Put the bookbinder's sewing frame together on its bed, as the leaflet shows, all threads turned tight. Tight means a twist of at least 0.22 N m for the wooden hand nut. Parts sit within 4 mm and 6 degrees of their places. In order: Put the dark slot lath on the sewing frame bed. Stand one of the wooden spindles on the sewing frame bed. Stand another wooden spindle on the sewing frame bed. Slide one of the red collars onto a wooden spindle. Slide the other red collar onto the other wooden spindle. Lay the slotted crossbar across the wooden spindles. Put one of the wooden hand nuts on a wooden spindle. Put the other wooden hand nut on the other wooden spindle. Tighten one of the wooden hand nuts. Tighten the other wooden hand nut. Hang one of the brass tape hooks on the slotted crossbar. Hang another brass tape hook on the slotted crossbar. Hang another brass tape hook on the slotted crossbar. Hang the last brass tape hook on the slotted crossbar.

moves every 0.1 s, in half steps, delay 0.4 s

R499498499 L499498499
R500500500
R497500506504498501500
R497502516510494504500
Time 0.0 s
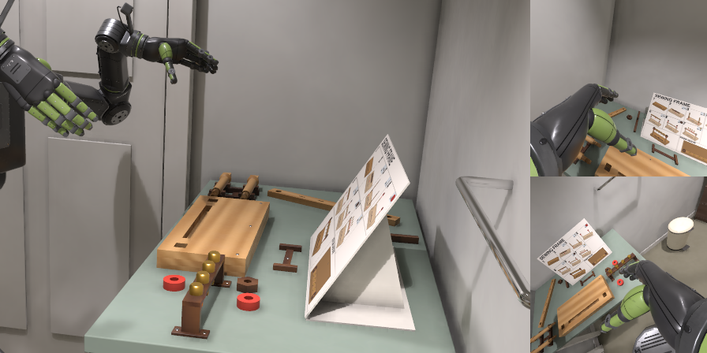C514 R415546552548556568561535428096t515488623i521606624m504606625r487607622l472604602e347552482 L456542665563557448424532443096t515512623i521394624m504394625r487393622l472396602e394575729

R496504526516492503500e500506500
R495504536523490504500e497508497
R490502544530488508500e499508499
R486500552538484512500e501510501
R482496559545482516500e504518501
R479490562551482518500e501516501
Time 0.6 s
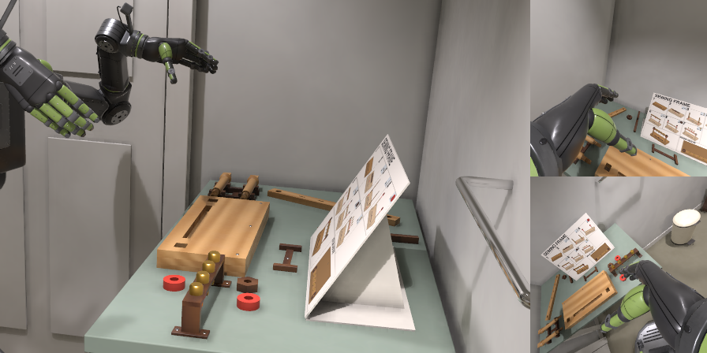C514 R415546557544550575563542435096t515488623i521606624m504606625r487607622l472604602e348553482 L456542665563557448425532443096t515512623i521394624m504394625r487393622l472396602e394575729

R475484564558484522500e501520501
R475472561564484528500e503524500
R473460557571484531500e503524503
R477450547574486537500e499522499
R482440532580488542500e499526501
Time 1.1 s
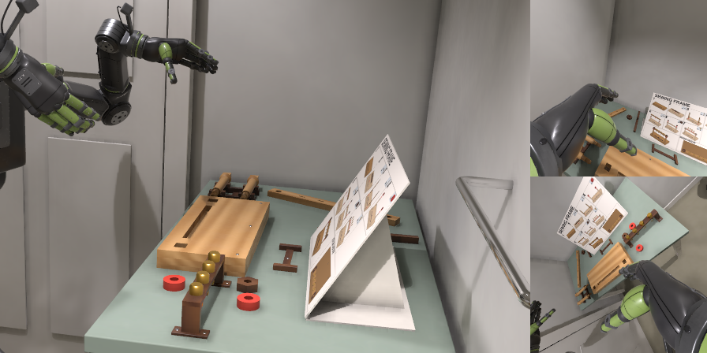C514 R410545572528524593563569463096t515488623i521606624m504606625r487607622l472604602e348556482 L456542665563557448424531443096t515512623i521394624m504394625r487393622l472396602e394575729

R492434517583492548500e500528503
R506430500587494553500e502530504
R520434480590496559500e499532504
R537442461591498563500e497534503
R552458445590502564500
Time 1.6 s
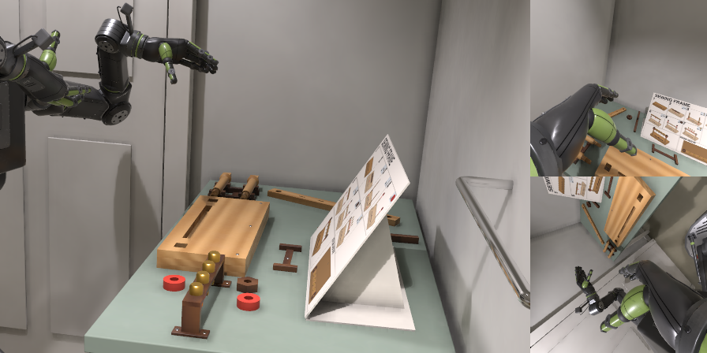C514 R404529587520460589532589533096t515488623i521606624m504606625r487607622l472604602e349563482 L456542665563557448424532443096t515512623i521394624m504394625r487393622l472396602e394575729

R567476431590504570500
R575498422589506571500
R580526416586510572500
R582552415583514572500e495532506
R576576418578516572500e496532507
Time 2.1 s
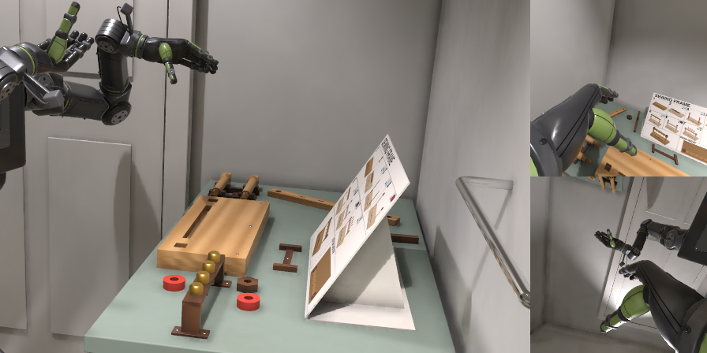C514 R415513576557426536492539592096t515488623i521606624m504606625r487607622l472604602e348571483 L456542665563557448424532443096t515512623i521394624m504394625r487393622l472396602e394575729

R566598423573518571500e495530506
R553614429568520568500
R538624437562522566500
R523628448556524563500
R509626460550524558500
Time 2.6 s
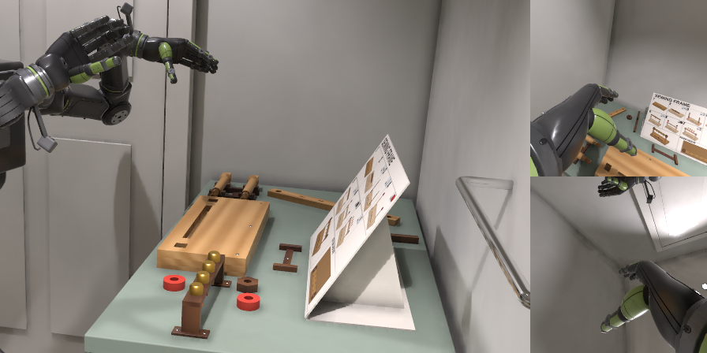C514 R438528552595475483505459591096t515488623i521606624m504606625r487607622l472604602e347579485 L456542665563557448424532443096t515512623i521394624m504394625r487393622l472396602e394575729

R495622469544522556500
R484610475537520552500
R478598480531520546500
R475582486525518538500
R475568491519516533500
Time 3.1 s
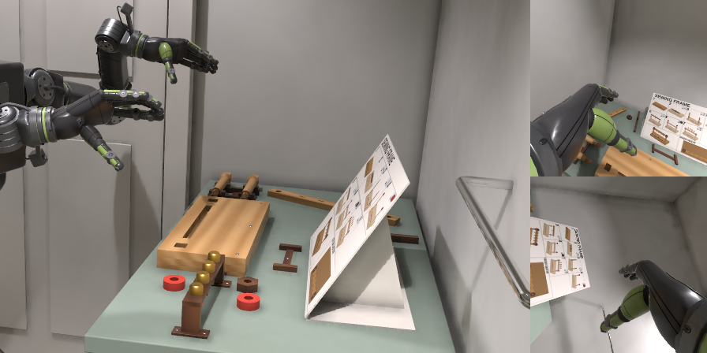C514 R445565538584544468554436554096t515488623i521606624m504606625r487607622l472604602e344586486 L456542665563557448424532443096t515512623i521394624m504394625r487393622l472396602e394575729

R478554494514512526500
R483538495510508519500
R487524496506506514500
R494510497
R499502499
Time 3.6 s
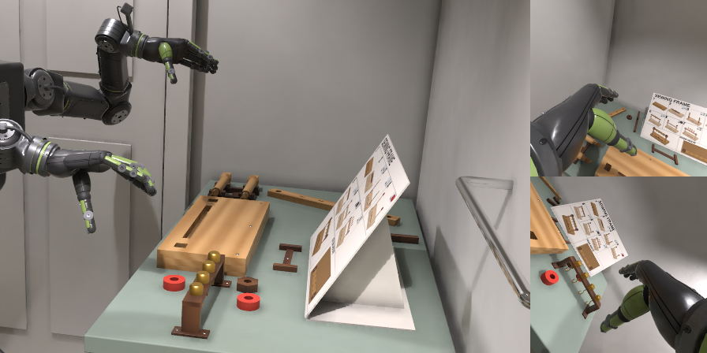C514 R438590534555579472583452528096t515488623i521606624m504606625r487607622l472604602e343589487 L456542665563557448424532443096t515512623i521394624m504394625r487393622l472396602e394575729

R499498499500500500500
hold
hold
hold
hold
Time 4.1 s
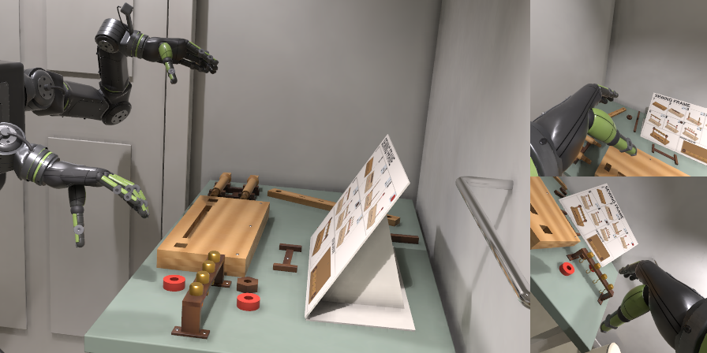C514 R436594533547584474588458523096t515488623i521606624m504606625r487607622l472604602e343590487 L456542665563557448424532443096t515512623i521394624m504394625r487393622l472396602e394575729

R499498499
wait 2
R499498499 L507498498507508498500
L515500495514516496500
L522510493518520495500
L526520491522524493500
L532532491528530490500
L536540489531534490500
L539550489533536490500
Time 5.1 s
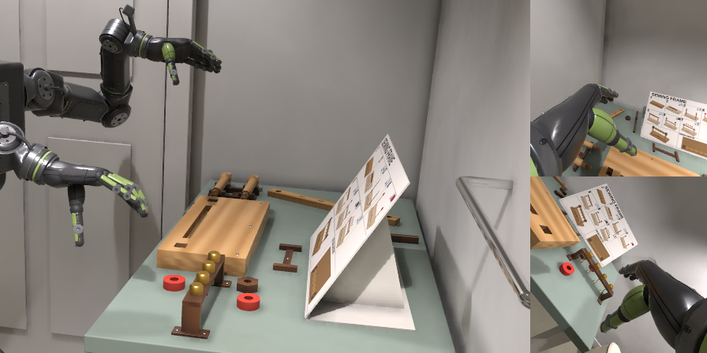C514 R435594533547584474588458523096t515488623i521606624m504606625r487607622l472604602e343589487 L459543664560561447420538453096t515512623i521394624m504394625r487393622l472396602e394579728

L540556488533538490500
L539560486533538490500
L538558488533536490500
L535556488532534491500
L532552488529530491500
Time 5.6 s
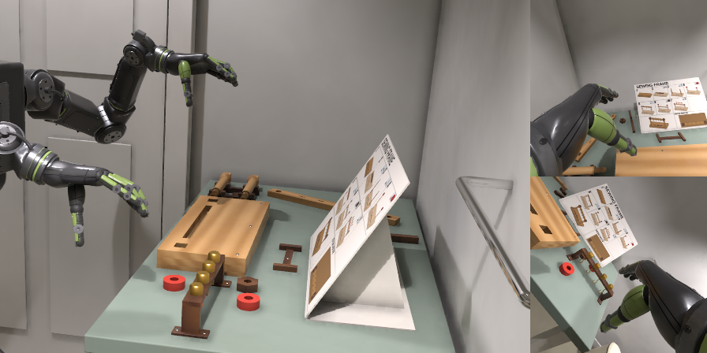C514 R436594533547584474588458523096t515488623i521606624m504606625r487607622l472604602e343589487 L468554661549570448415552490096t515512623i521394624m504394625r487393622l472396602e392588726

L528544490524526492500e503476508
L522536490519522493500
L517526493515516495500
L510518495511512497500
L503508497
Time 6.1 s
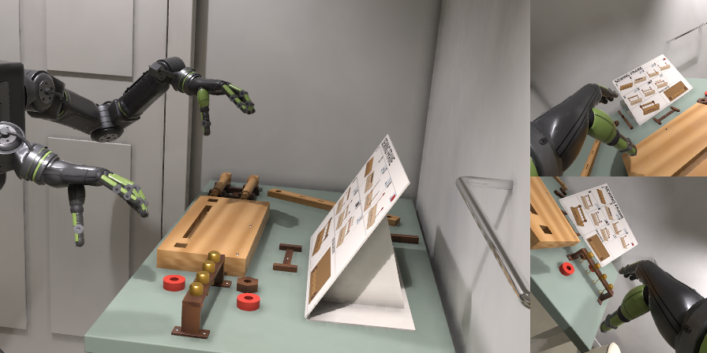C514 R436594533547584474588458523096t515488623i521606624m504606625r487607622l472604602e343589487 L478571658539581456425555535096t515512623i521394624m504394625r487393622l472396602e390586727

L501500499501502499500
hold
hold
hold
hold
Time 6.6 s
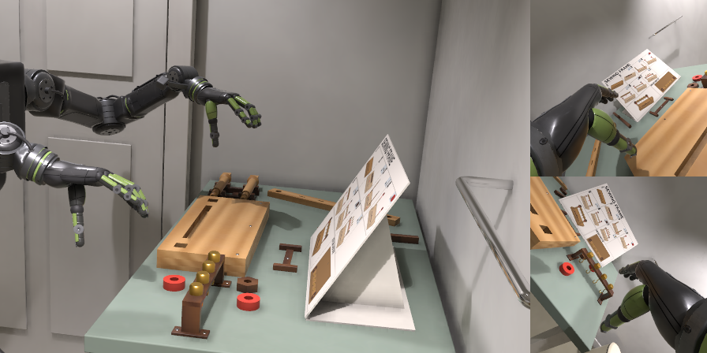C514 R436594533547584474588458523096t515488623i521606624m504606625r487607622l472604602e343589487 L481576657537584459430554547096t515512623i521394624m504394625r487393622l472396602e392583727

L496496499
hold
L497496497
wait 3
B503501500
B512503499
B525507499
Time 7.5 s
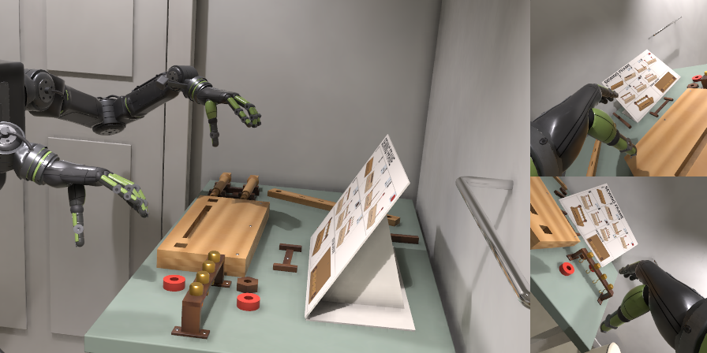C514 R436594533547584474588458523096t515488623i521606624m504606625r487607622l472604602e343589487 L481576657537584459430554547096t515512623i521394624m504394625r487393622l472396602e392583727

B537511498
B547514497
B555515497
B558516497
B557516497
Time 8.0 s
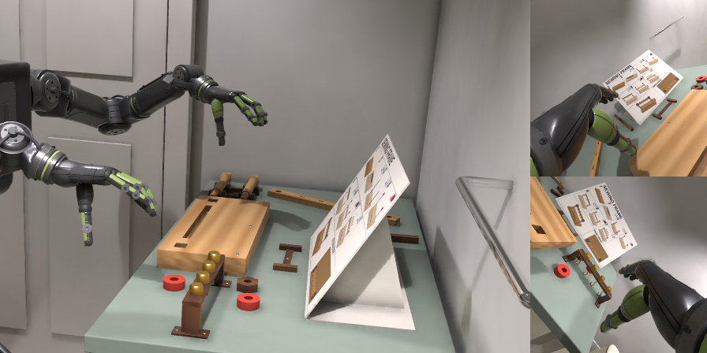C514 R444594532548584473588457523096t515488623i521606624m504606625r487607622l472604602e352589486 L490575656537583459430554547096t515512623i521394624m504394625r487393622l472396602e402583726

B554515497
B548513497
B539511497
B528508498
B515504499
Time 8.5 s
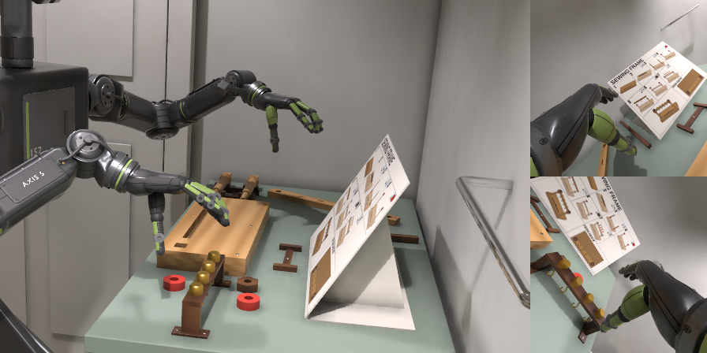C514 R473594529547584473588458522096t515488623i521606624m504606625r487607622l472604602e377589484 L520576652536584459431554548096t515512623i521394624m504394625r487393622l472396602e429583724

hold
hold
hold
hold
hold
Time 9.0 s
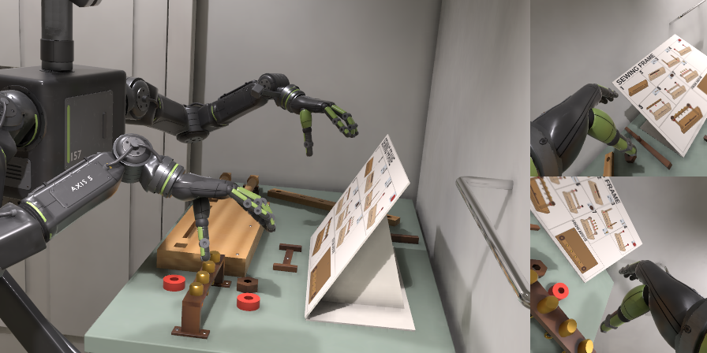C514 R489594526547584473588458521096t515488623i521606624m504606625r487607622l472604602e395589482 L537576649536584459431554549096t515512623i521394624m504394625r487393622l472396602e449583721

hold
hold
hold
hold
Ri499500500m500493500r500499500
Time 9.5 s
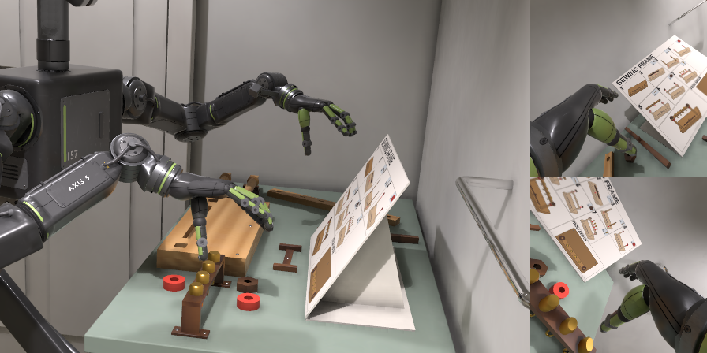C514 R489594526547584473588458521096t515488623i521606624m504606625r487607622l472604602e395589482 L537576649536584459431554549096t515512623i521394624m504394625r487393622l472396602e449583721

Ri497500500m500467494r500480501l501492504
Ri495500500m501445473r501448487l503463506
Rm502451457r502438457l507439486
Ri497500500m502475462r502461448l506449460
Rm501493480r502488463l504476457
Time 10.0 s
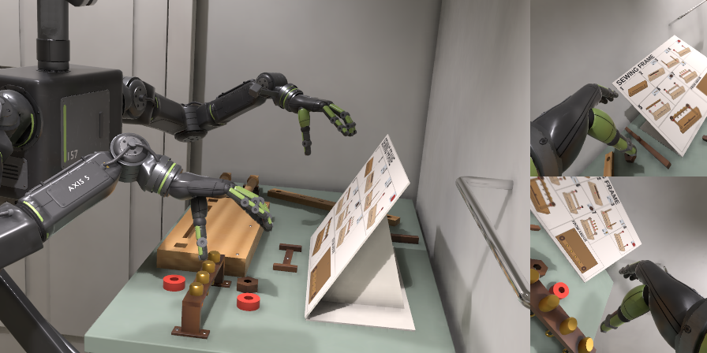C514 R489594526547584473588458521096t515488623i520606624m504593625r487600622l472602603e395589482 L536576649536584459431554549096t515512623i521394624m504394625r487393622l472396602e449583721

Rm500498493r501499489l500497472
Rm500499495r500500498l500500492
Rr500501497l500501496
Lr500502500
Rr500500498l500500498 Li501500500m501500500r500520501l501508504
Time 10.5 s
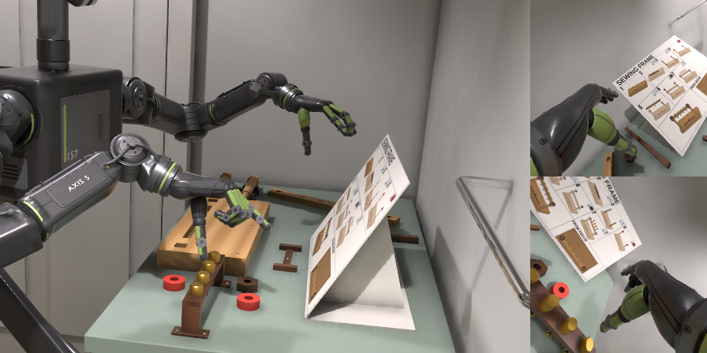C514 R489594526547584473588458521072t515488623i515605624m506544578r490540569l479538564e395589482 L536576649536584459431554549096t515512623i521394624m504394625r487393622l472396602e449583721

Li502500500r501551487l503537506
Li502500500m502500500r502561457l507561486
Lr502539448l506551460
Lr502513465l504524457
Lr501501488l500503472
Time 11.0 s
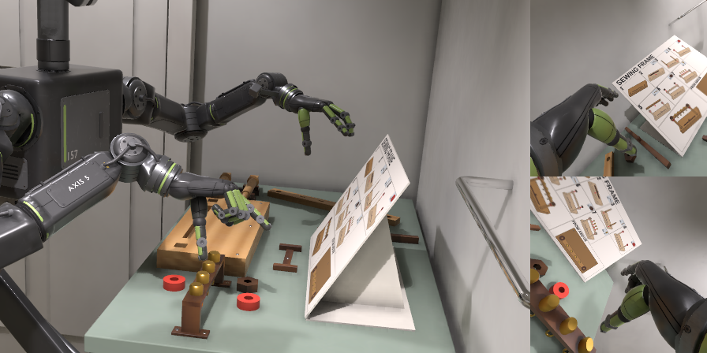C514 R489594526547584473588458521072t515488623i515605624m506543575r490540566l478539560e395589482 L536576649536584459431554549096t515512623i522395624m505394625r488420621l473411608e449583721

Ll500500492
L501500499t500495501i500507501m500506500r500499496l500499496
L515512498500498508500t500488501i500515501m500512500
L532524497501494520500t500486501i501514501m500512500
L550538501500490527500t500487500i501511500m500512500e543472485
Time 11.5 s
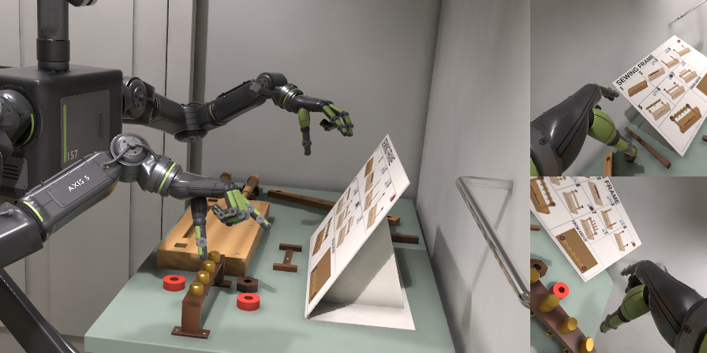C514 R489594526547584473588458521072t515488623i515605624m506543575r490540566l478539560e395589482 L536576649536584459431554549096t515512623i523394624m506394625r490460570l479461562e449583721

L561550504500488533500t500488500i500511500m500512500e557506463
L571560502501488538500t500487500i500510500m500512500e573528439
L578568500501488544500t500488500i500511500m500512500
L576568496501488544500t500489500i500511500m500512500
L569564495502488540500t500491500i500506500m500505500
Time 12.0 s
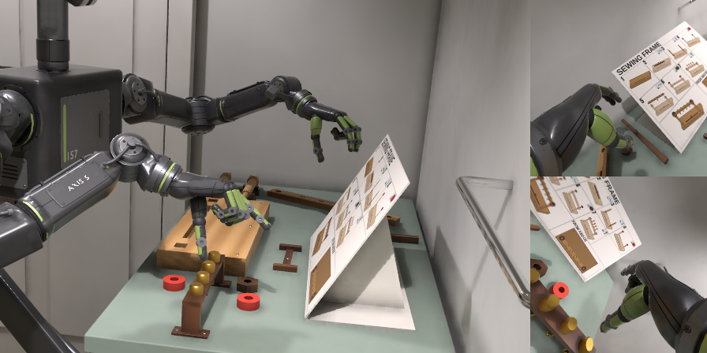C514 R489594526547584472588458521072t515488623i515605624m506543575r490540566l478539560e395589482 L546585649521590461419539544065t515494624i524415626m506412625r490459566l479461560e458579718

L551558491503490530500t500498500i500504500m500505500
L533554490501492520500t500497500
L515544489501496511500t500494499i499506499m500505499r500500499l500500499
L501530490t500498500i500501500m500501500r500501500l500501500
L497514495i500499500
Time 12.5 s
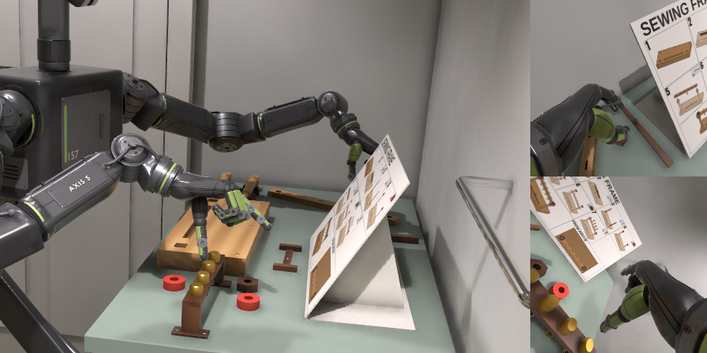C514 R489594526547584473588458521072t515488623i515605624m506543575r490540566l478539560e395589482 L565602648490593463407505536036t515478624i524428626m506426625r490459566l479461560e478583696

hold
hold
hold
L495508490r500499500
L493522483501502499500
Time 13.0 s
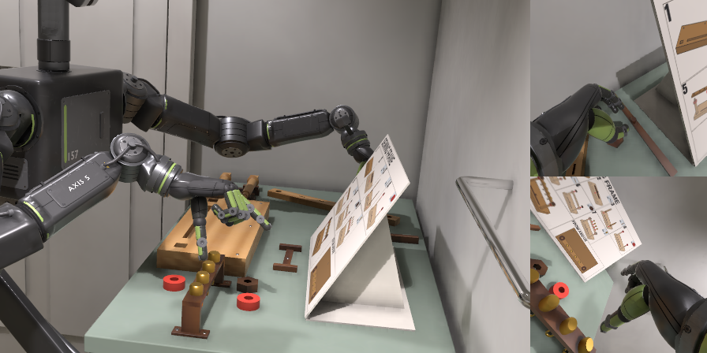C514 R489594526547584473588458521072t515488623i515605624m506543575r490540566l478539560e395589482 L567610646486592463406500535031t515476624i524430626m506429625r490460566l478461560e480585692

L492532479
L492534479501502499500
L492532482
L494526486t500495500i500505500m500505500
L495518490500500500500
L495512493t500495500i500506500m500505500
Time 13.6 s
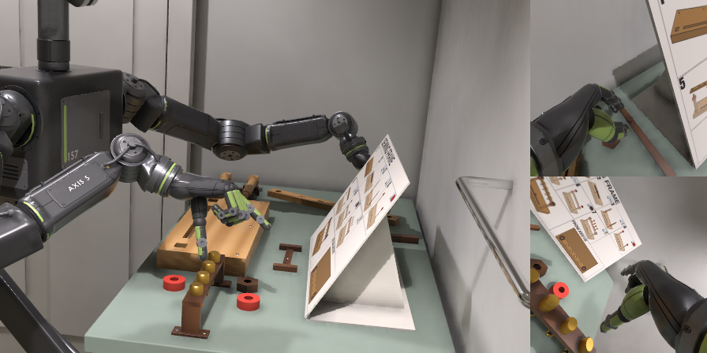C514 R489594526547584473588458521072t515488623i515605624m506543575r490540566l478539560e395589482 L566616643487592464407500536032t515476624i524430626m506429625r490460566l478461560e479588691

Lt500497499i500502499m500501499l501499500
Lt500493498i500504499m500503499r500500498l501499498
Lt500499500i500501500m500501500r499500500l500499500
Lt500496500i500503500m500503500r500500499l500500499
Lt500499501i500503500m500504500r500500501l500500501
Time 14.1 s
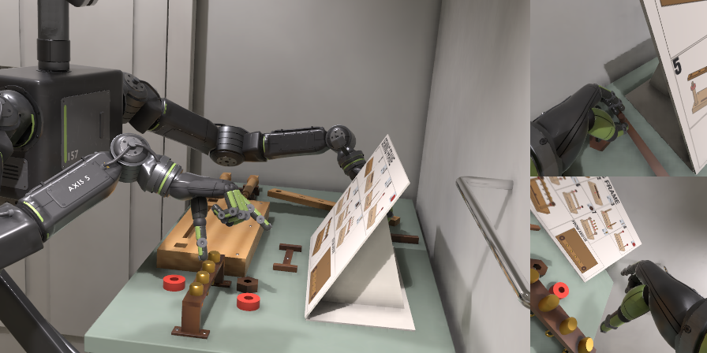C514 R489594526547584473588458521072t515488623i515605624m506543575r490540566l478539560e395589482 L565622640486592464407500536021t515471624i524436626m506435625r490460566l478461560e478591691

Lt500498500i500504500m500504500
Lt500497501i500504501m500504501
Li500504500m500504500
Lt500501500i500501500m500505500
Lt500496498i499503499m500502499
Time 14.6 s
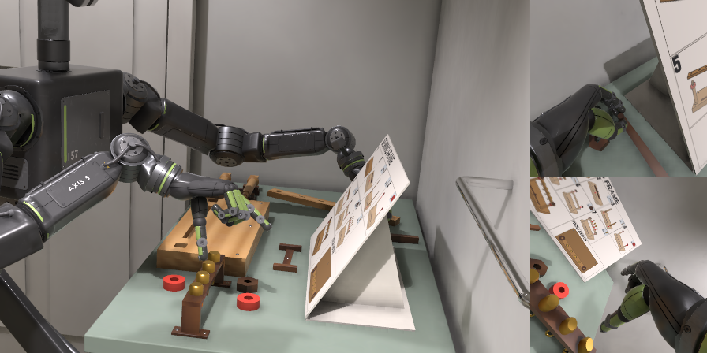C514 R489594526547584473588458521072t515488623i515605624m506543575r490540566l478539560e395589482 L565622640487592464407500536012t515466624i524440625m506439625r490459566l479461559e478591690

Lt501490496i499504498m500502498r500500497l500500498
hold
Lm500503499r500500497l501500497
L497492500i499504499m500504499r500500497
L497484500t500492498r500500497l501499498
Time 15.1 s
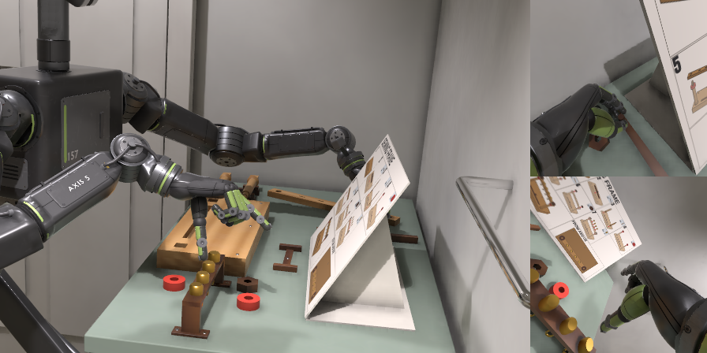C514 R489594526547584473588458521072t515488623i515605624m506543575r490540566l478539560e395589482 L565622640487592464407500536008t515466624i524443625m506442625r490459566l479461560e478591691

L499480499m500504498r500500497l500500498
L499480499
L497484500i499505499r500499497l500500498
L497490500t501491497l500499498
Li499505498r500499498l500499498
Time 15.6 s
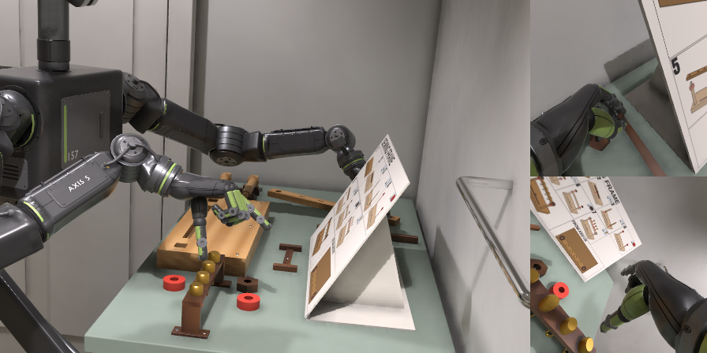C514 R489594526547584473588458521072t515488623i515605624m506543575r490540566l478539560e395589482 L565620640487592464407500536007t515464624i524442625m506442625r490459561l479460556e478590691

Lr499499498l500499498
Lm500505498
L497488500
L492470500
L478458507
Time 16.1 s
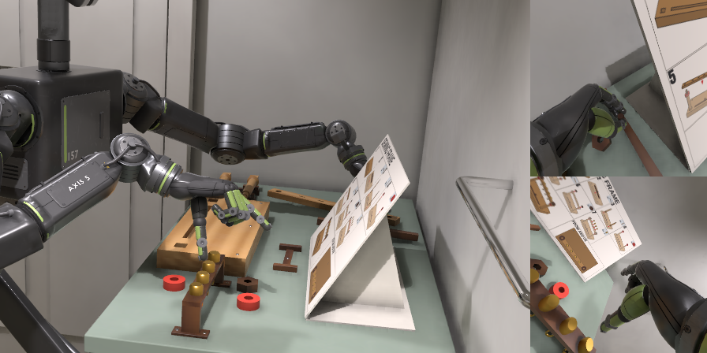C514 R489594526547584473588458521072t515488623i515605624m506543575r490540566l478539560e395589482 L564618640487592464407500536007t515464624i524443625m506442625r490459557l478459552e478589691

L461456514
L447456520t501490497r500499499l500499499
L440458522t501489496i499506498m499506497
L442462520
L447466517
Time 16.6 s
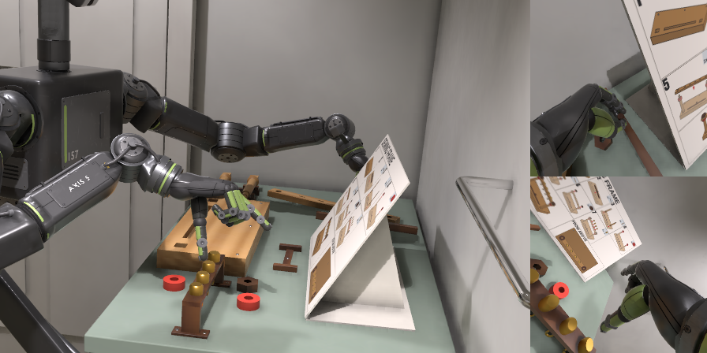C514 R489594526547584473588458521072t515488623i515605624m506543575r490540566l478539560e395589482 L561612641487593464407500536007t515464624i524443625m507442625r490458556l478459551e476587696

L458472514
L468480509e480480528
L479486505
hold
hold
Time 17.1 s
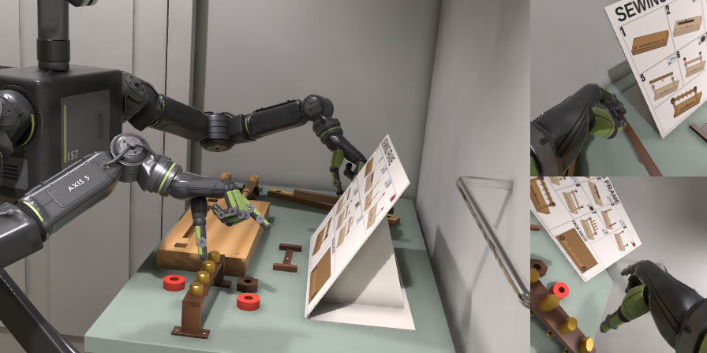C514 R489594526547584473588458521072t515488623i515605624m506543575r490540566l478539560e395589482 L547603647487593464407500536006t515464623i524443625m506442625r490457555l478458551e467584708

hold
R499496499 L497494500
R497486500e500488500 L497486500e500490500
R497474500e500476500 L497472500e500476500
R499462499e500464500 L499460499e500464500
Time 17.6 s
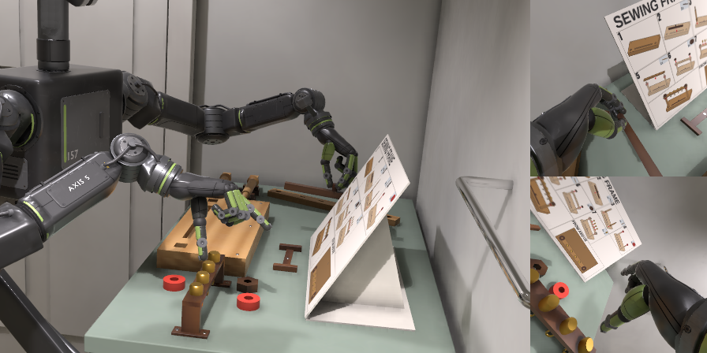C514 R489594526547584473588458521072t515488623i515605624m506543575r490540566l478539560e395589482 L544601648486592464407500536006t515463623i524443625m506442625r490457555l478458551e466582711

R497454497e501458499 L499452499e501458499
R496446499e504456498 L499446499e504456498
R496456499e503460500 L496454499e501462499
R497460500e500462500 L496460499e500464500
R499460499e500462500 L496460499e500462500
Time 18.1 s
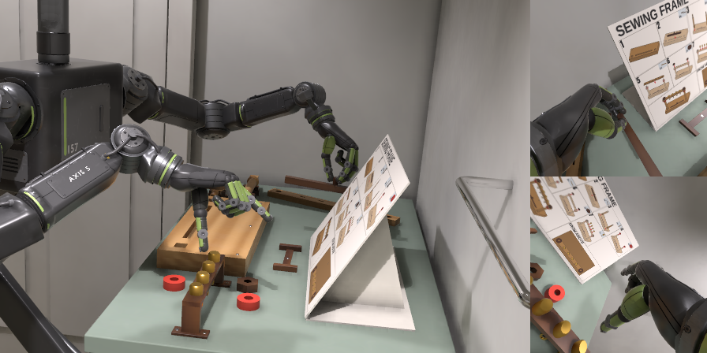C514 R489588526547584473588458521072t515488623i515605624m506543575r490540566l478539560e395582482 L544594648486592464407500536006t515463623i524443625m506442625r490457555l478458551e466574711

R499460499e500462500 L497460500e500460500
R499460499e500462500 L499458499e501462499
R497462500e499462501 L499460499e501462499
R497458500e500458500 L497456500e501458499
R496456499e500458500 L497456500e500458500
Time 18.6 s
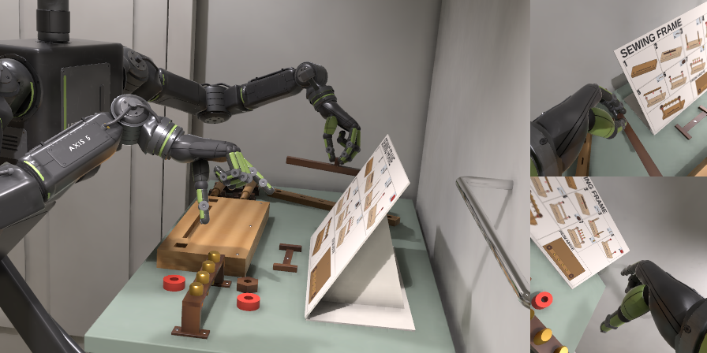C514 R489576526547584473588458521072t515488623i515605624m506543575r490540566l478539560e395571482 L543582648486592464407500536006t515463623i524443625m506442625r490457555l478458551e466564711

R497458497e500460500 L497456500e501460499
R497460497e500462500 L497458497e501462499
R497460500e500462500 L497460497e501462499
R497458500e501460501 L496458499e501460499
R497460500e499460501 L497458500e500460500
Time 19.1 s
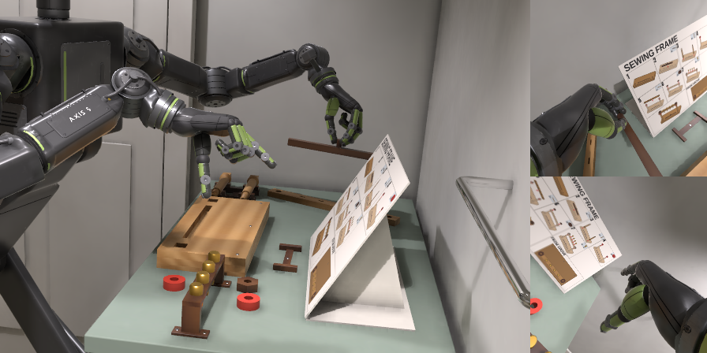C514 R489565526547584472588458521072t515488623i515605624m506543575r490540566l478539560e395560482 L544572648486592464407500536006t515463623i524443625m506442625r490457555l478458551e466553711

R497470497e494464500 L497468500e497462500
R497484497e496478502 L497482500e499476499
hold
hold
hold
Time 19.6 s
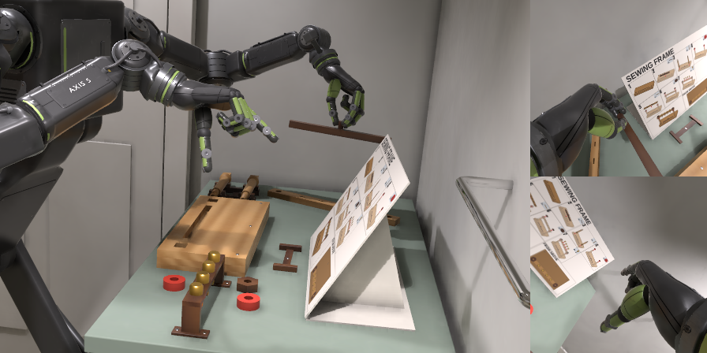C514 R489554526547584473588458521072t515488623i515605624m506543575r490540566l478539560e395549482 L544561648486592464407500536006t515463623i524443625m506442625r490457555l478458551e465542711

hold
R497496500
B499498502
B495489507
B489477516
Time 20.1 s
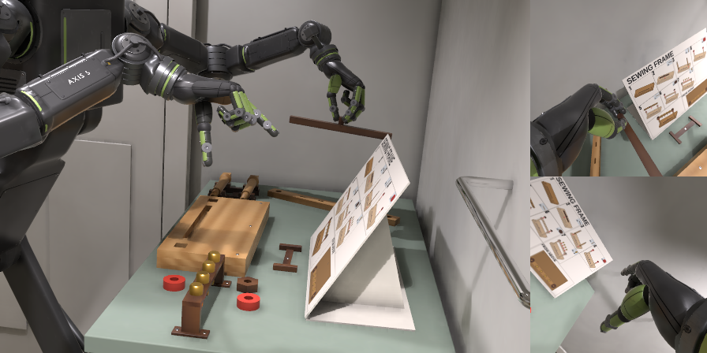C514 R489554526547584472588458521072t515488623i515605624m506543575r490540566l478539560e395549482 L544560648486592464407500536006t515463623i524443625m506442625r490457555l478458551e465541711

B484465525
B480455531
L493492493 B477448536
B476445538
B476445538
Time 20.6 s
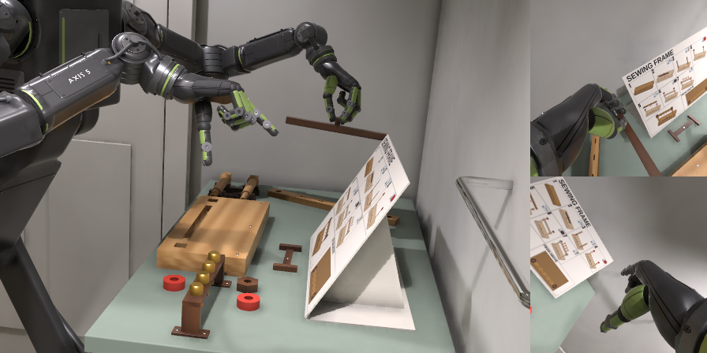C514 R487554526547584474588458524071t515488623i515605624m506543575r490540566l478539560e392548475 L538561649487592463405500533006t515463623i524443625m506442625r490457555l478458551e453541708

B478449536
B480454532
B484464525
Lt502490498i499507498 B489475517
B494488509
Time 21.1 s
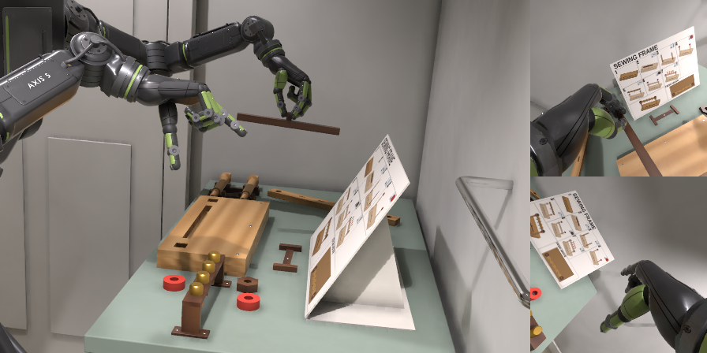C514 R475553517551584480584458535071t515488623i515605624m506543575r490540566l478539560e390548459 L510559646492592463402500521006t515463623i524443625m506442625r490457555l478458551e424541696

Lt502491497m500505498
Lt501493498i498504498m500503499
hold
hold
hold
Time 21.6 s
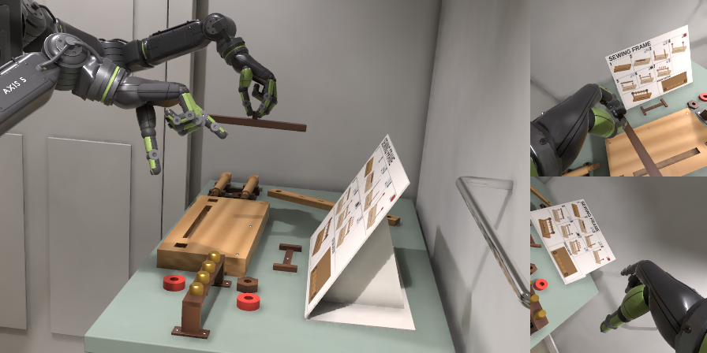C514 R469554511552584485580457542071t515488623i515605624m506543575r490540566l478539560e390549446 L493559642496593462401500512006t516464624i524443625m506442625r490457555l478458551e403541685

hold
hold
hold
hold
L490508493504494504500
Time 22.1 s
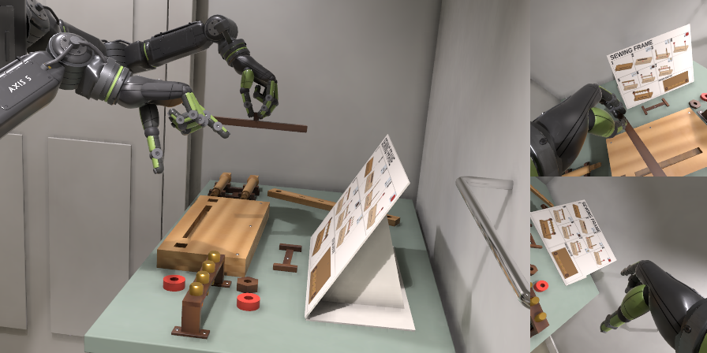C514 R470554512552584485580458542071t515488623i515605624m506543575r490540566l478539560e389548446 L494560643495592462401500512007t516464624i523442625m506442625r490457555l478458551e403541685

L479520484509488508500
L470534479512482511500
L466542475513476512500
L460552472513466512500
L454558470512458508500t500491497i499506498m500504498
